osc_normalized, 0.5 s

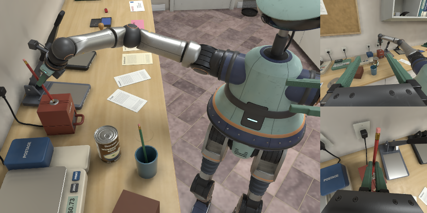R 393 -732 235, 6 -65 -76, -100 -10 0, 8. L 315 67 430, 24 -97 -7, -97 -24 5, 80. Camera 879 0 847, -64 -33 -69, -45 89 0

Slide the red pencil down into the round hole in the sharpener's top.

[0.001, -0.003, -0.034, 0.000, 0.000, 0.000, 1.00, 0.000, 0.000, 0.000, 0.000, 0.000, 0.000, -1.00]
